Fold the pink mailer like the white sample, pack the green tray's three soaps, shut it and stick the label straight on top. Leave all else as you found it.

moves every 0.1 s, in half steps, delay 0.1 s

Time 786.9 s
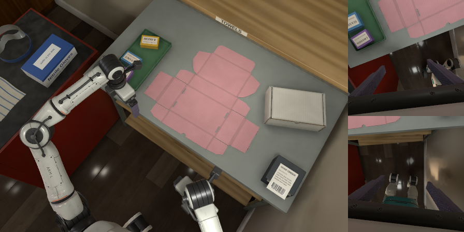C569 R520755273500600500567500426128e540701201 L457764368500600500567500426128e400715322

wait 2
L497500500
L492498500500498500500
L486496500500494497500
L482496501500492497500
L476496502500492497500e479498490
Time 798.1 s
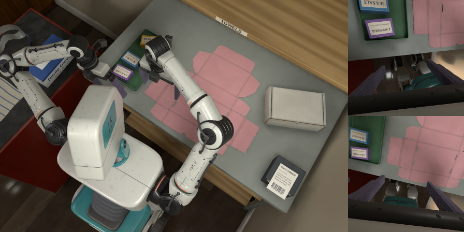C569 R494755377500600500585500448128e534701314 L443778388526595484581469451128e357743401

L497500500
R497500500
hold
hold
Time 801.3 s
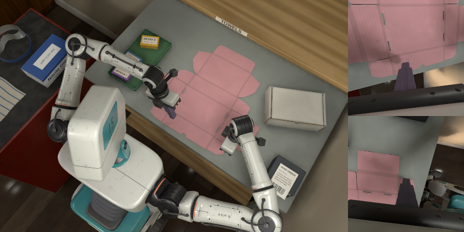C569 R560794329499600501442500419000e575738255 L505793365525595483580470448000e421729408

hold
hold
R500500500500500500500
L500502500
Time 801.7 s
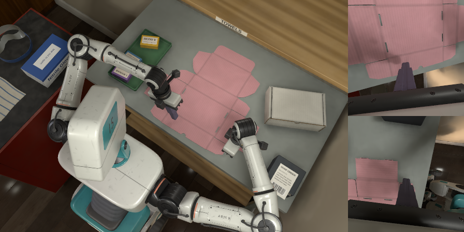C569 R562794329500600500439500420000e575738255 L506793364525595483579469448000e421729408

R500508500 L500514500
R501518501 L501526501
R501524501 L501536501
R501524501 L500540500
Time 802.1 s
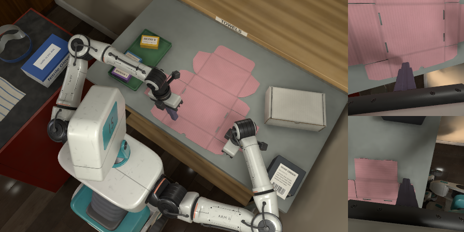C569 R562797329500600500439500420000e575739255 L506797364526595483579469448000e421732409

R501522501 L501536501
R501518501 L501528501500498500500
R501510501 L500524500
hold
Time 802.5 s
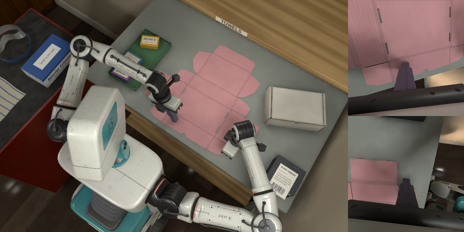C569 R562801329500600500439500420000e575741255 L506802364526595483579469448000e422733410

R501502501
hold
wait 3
R503500503
hold
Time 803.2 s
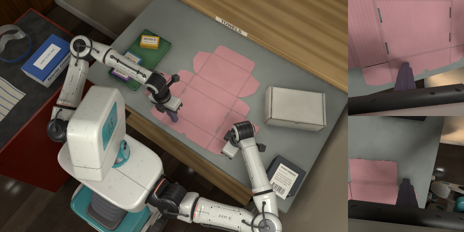C569 R562801329500600500439500420000e575741255 L506802364526595483579469448000e422733410

hold
hold
R501510501 L500522500
R501518501 L500524500
R496514504
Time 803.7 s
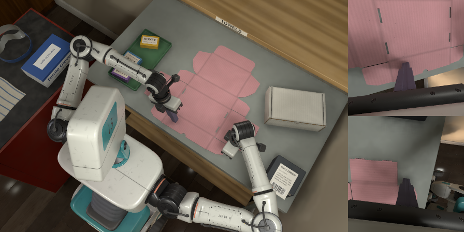C569 R562802329500600500439500420000e576741256 L506802364526595483579469448000e422733410

R489508509
R486508511
R487506510499500504500
R492504509489500511500
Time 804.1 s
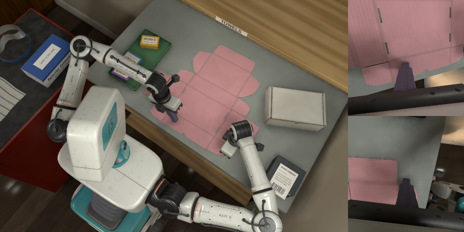C569 R561803330501600499439500420000e576740257 L506802364526595483580469448000e422733410

R492502509476500518500
R492500509472500523500e500466565
R492500509475498523500
R489500509486492517500
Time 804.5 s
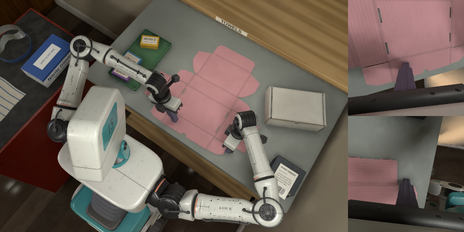C569 R561802330490598481441479422000e576734270 L506802364526595484580469448000e422733410

R489498509497486511500
R489494509506482508500
R487486510507484507500
R483478511510492510500
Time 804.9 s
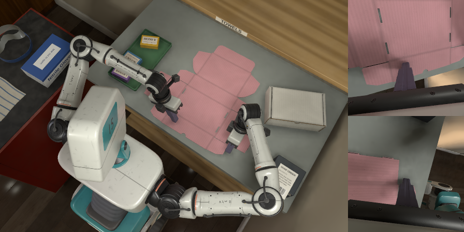C569 R561801330487596476450473418000e576733272 L506802364526595483580469448000e422733410

R480470514516500513500
R472466520523506514500
R462466527530510515500
R452470534533510515500 L503524500
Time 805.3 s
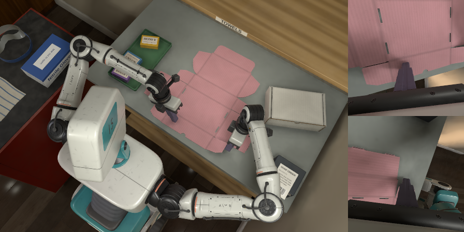C569 R558794332481597487451479415000e576735265 L506802365526595484580469448000e422733410

R448474536531508517500
R445486538530508515500e498516467
R445502538530508515500e498520470
R448520538527506515500
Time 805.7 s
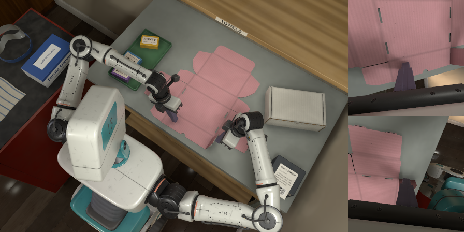C569 R544790341470594514447495416000e576739258 L506802365526595483580469448000e422733410

R453534536523504517500
R465540527517502517500
R476540518511500514500
R484536513506500508500
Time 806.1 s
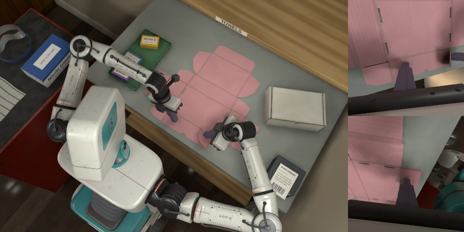C569 R536797346460588526445500416000e577746255 L506802365526595483580469448000e422733410

R490526507
R496498504 L503524500500500500500
R497476506
R510452516497498497500
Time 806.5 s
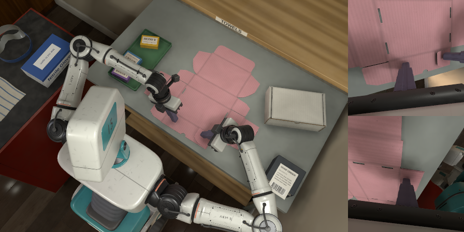C569 R534798347459587527445500416000e577745256 L506802365526595483579469448000e421733410

R526444528494498492500e497450540 L503520500
R543468545490498484500e495438565 L504498501
R558496558487496479500 L509474508
R570510561486496477500 L527462535
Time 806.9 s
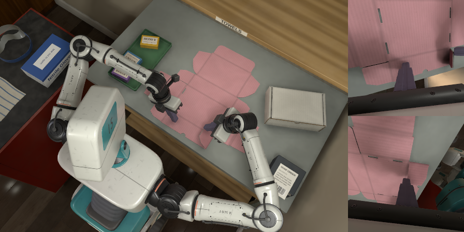C569 R541790355466591522447500415000e576734269 L506801365526595483580469448000e422733410

R577512551487498476500 L544464563e513500496
R586514538489498477500 L554482582e523510497
R592516524489498480500 L558496586e531518497
R593514517490498482500 L558502589e540520494
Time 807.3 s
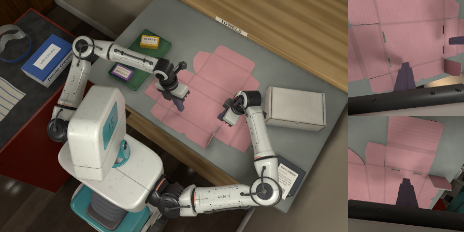C569 R558792365481597512449500414000e574730283 L516795379526595483580469448000e427735409

R595514512490498482500 L558502589e545520488
R595514512490498482500 L560500587e554520483
R591516511490498482500 L557504582e558522479
R575522510493498484500 L544520563e548524483
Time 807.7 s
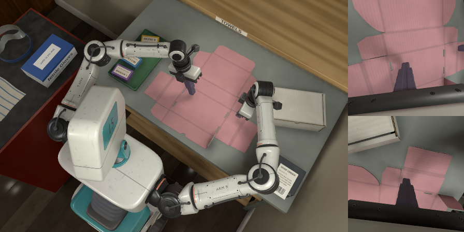C569 R579795368493600504450500413000e572730292 L528795398525595482580469448000e438739405

R555532507494498489500 L530538541
R530536504 L516546521
R508534503 L506542508
R494520506 L501526501
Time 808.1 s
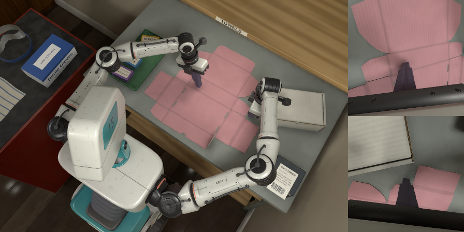C569 R589802369499600500451500413000e573732296 L533801406526595482579469448000e442744405

R487510510 L501526501
R486508511
R487506510501500499500
R492504509513500493500
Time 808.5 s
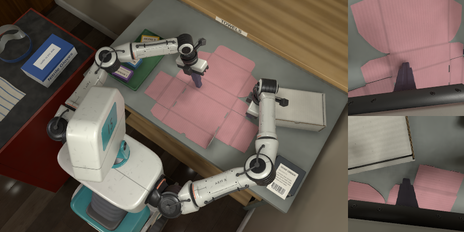C569 R587803370501600500451500413000e572732296 L533802406527595483579468448000e442744405

R492502509525498486500
R493502507531498483500e518510422
R492502509530500484500e517520429
R492500509520506494500e507510459
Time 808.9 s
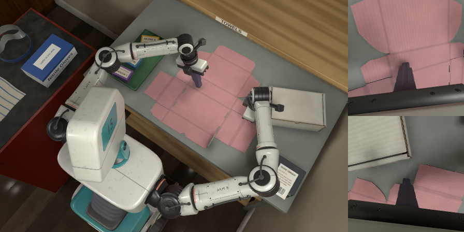C569 R587802370514598517453522415000e576733282 L533802406527595483579469448000e442744405

R490498510510514504500
R490494510506516508500
R490488510506514508500
R486478511503508511500
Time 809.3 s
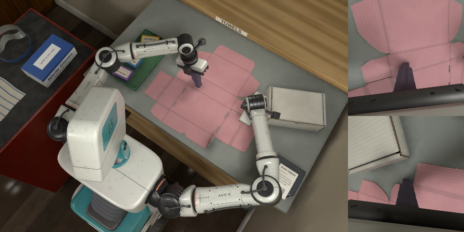C569 R587801370516596522445528422000e576733280 L533802406526595483579469448000e442744405

R482470516503498517500
R473466521503492525500
R463468528502490533500
R451470536502488535500
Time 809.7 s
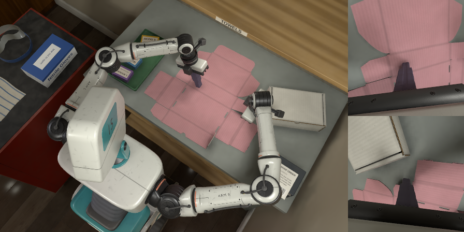C569 R584794372503597523442521421000e575733283 L533802406526595484580469448000e442744405

R448476538502490535500
R444488540502492533500
R442502541502492533500
R445520538503494531500
